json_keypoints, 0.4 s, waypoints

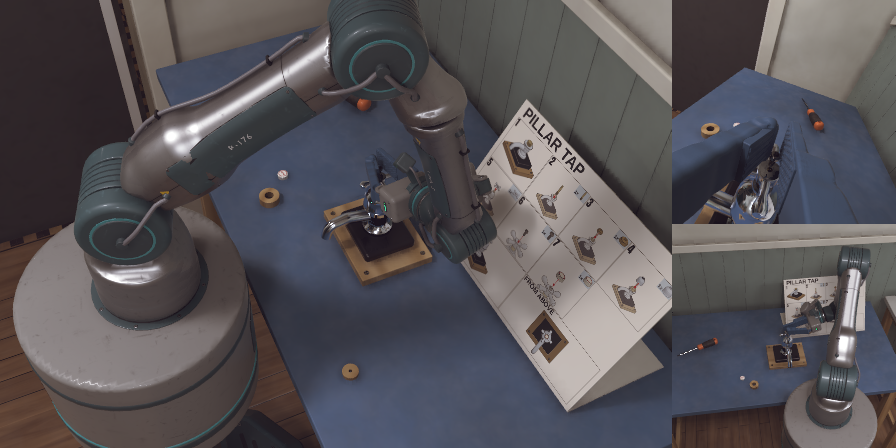R 452 100 1021, -9 96 -28, 99 10 2, 8. Base. Camera 31 -766 2000, 23 60 -77, 93 -37 -1
{"arm": {"points": [463.3, -14.3, 1054.5, 438.1, 99.0, 1021.0, 465.7, 101.9, 1021.5]}, "base": [0.0, 0.0, 0.000]}

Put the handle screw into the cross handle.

{"arm": {"points": [463.0, -14.2, 1052.8, 439.0, 99.1, 1019.0, 464.8, 101.7, 1019.4]}, "base": [0.2, 0.3, 0.000]}
